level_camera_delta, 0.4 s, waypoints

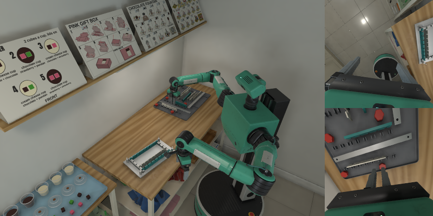R 122 1225 1768, 1 100 -1, 78 -1 -63, 15. L 124 1009 845, 0 100 0, -25 0 97, 110. Base. Camera 1329, 1 59 81, 100 -2 0

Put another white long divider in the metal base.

R530501647501497500500 L500500500500500500500 B500500500
